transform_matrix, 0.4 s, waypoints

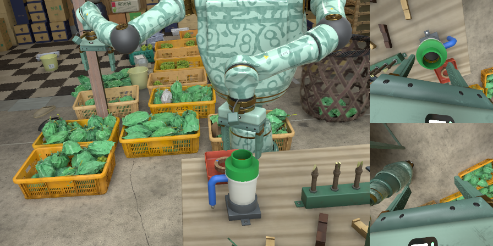R 155 -580 276, 0 0 -100, 0 -100 0, 110. L 552 58 205, 0 0 -100, -28 -96 0, 80. Base. Camera 1340 195 706, -83 -31 -46, -30 95 -8
right matrix: 1.000 0.000 -0.001 0.155 0.000 -1.000 0.000 -0.580 -0.001 0.000 -1.000 0.276; gripper: 0.110
left matrix: 0.959 -0.282 -0.004 0.552 -0.282 -0.959 -0.002 0.058 -0.003 0.004 -1.000 0.205; gripper: 0.080
base: 0.000 0.000 0.000

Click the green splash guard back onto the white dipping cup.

right matrix: 1.000 0.000 0.000 0.155 0.000 -1.000 0.000 -0.580 0.000 0.000 -1.000 0.276
left matrix: 0.959 -0.282 -0.007 0.528 -0.282 -0.960 -0.001 0.104 -0.006 0.003 -1.000 0.243
